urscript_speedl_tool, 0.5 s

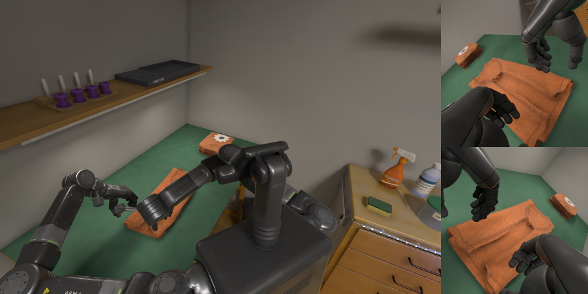R -181 693 559, -4 100 3, -3 -3 100, 32, tips 15 23 125, 21 70 125, 4 71 126, -12 71 122, -28 73 109. L -314 692 603, 6 100 -1, -73 4 -69, 38, tips 15 -20 124, 21 -73 125, 4 -74 125, -12 -74 122, -28 -76 109. Base. Camera 776, 4 52 85, 100 -8 0

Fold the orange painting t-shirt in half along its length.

speedl(in_tool([-0.003, 0.006, 0.001, 0.01, 0.00, 0.00]), a=5) # right
rq_move(169) # right
set_thumb([0.000, 0.000, 0.000]) # right
set_index([0.000, 0.000, 0.000]) # right
set_middle([0.000, 0.000, 0.000]) # right
set_ring([0.000, 0.000, 0.000]) # right
set_little([0.000, 0.000, 0.000]) # right
speedl(in_tool([-0.003, -0.006, 0.001, -0.01, 0.00, 0.00]), a=5) # left
rq_move(153) # left
set_thumb([0.000, 0.000, 0.000]) # left
set_index([0.000, 0.000, 0.000]) # left
set_middle([0.000, 0.000, 0.000]) # left
set_ring([0.000, 0.000, 0.000]) # left
set_little([0.000, 0.000, 0.000]) # left
set_base([-0.019, 0.023, -0.001])
